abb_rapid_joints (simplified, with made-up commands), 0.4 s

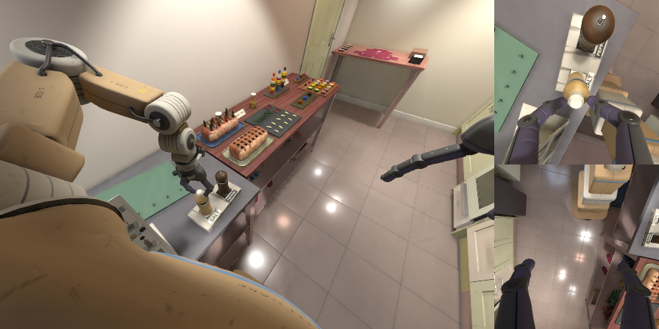R joints 135 15 -109 92 -84 43 72, 374 -166 439, 0 0 -100, 0 100 0, 126, tips 0 -74 146, 0 74 147. L joints 108 58 -125 132 -68 -6 -94, 271 344 179, 0 0 -100, 27 -96 0, 30, tips 0 24 146, 0 -23 146. Torso joints 670. Base. Head 30 48. Camera 84 41 677, 58 33 -75, 50 -87 0
T_ROB_R: MoveAbsJ [135.3,14.7,-108.5,91.7,-84.2,43.1,71.9], v10, fine, tool0;
T_ROB_R: g_MoveTo 126.1;
T_ROB_R: Set_thumb [0.0,-74.4,146.1];
T_ROB_R: Set_index [0.0,73.6,146.7];
T_ROB_L: MoveAbsJ [107.6,57.5,-125.1,132.1,-68.5,-6.4,-93.8], v10, fine, tool0;
T_ROB_L: g_MoveTo 30.3;
T_ROB_L: Set_thumb [0.0,23.8,145.6];
T_ROB_L: Set_index [0.0,-23.1,146.4];
Set_torso [669.9];
Set_base [0.0,0.0,0.0];
Set_head [30.0,48.1];

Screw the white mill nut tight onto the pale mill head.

T_ROB_R: MoveAbsJ [135.1,14.8,-108.5,92.0,-84.0,42.9,72.2], v10, fine, tool0;
T_ROB_L: MoveAbsJ [106.1,57.8,-123.5,131.9,-69.3,-6.9,-42.4], v20, fine, tool0;
T_ROB_L: Set_thumb [0.0,23.9,145.6];
T_ROB_L: Set_index [0.0,-22.6,146.3];
Set_torso [671.5];
Set_base [0.1,-0.1,0.0];
